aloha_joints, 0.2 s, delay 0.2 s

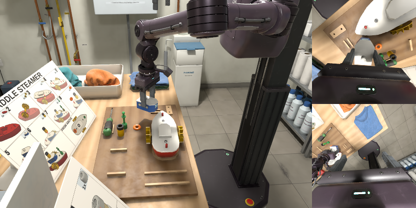R joints 163 29 -129 112 -74 58 -169, 396 -152 437, 0 0 -100, -53 -85 0, 110. L joints 100 33 -113 100 -71 5 -59, 475 137 119, 0 -1 -100, 58 82 -1, 54. Torso joints 757. Base. Camera 498 950 615, -6 -84 -53, -100 7 0
[1.742, 0.570, -1.974, 1.741, -1.234, 0.090, -1.029, 0.49, 2.848, 0.503, -2.254, 1.949, -1.291, 1.005, -2.958, 1.00, 0.757, 0.000, 0.000, 0.000]

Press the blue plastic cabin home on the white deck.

[1.812, 0.709, -1.997, 1.855, -1.264, 0.096, -0.441, 0.40, 2.851, 0.500, -2.254, 1.946, -1.293, 1.009, -2.962, 1.00, 0.755, 0.000, 0.000, 0.000]
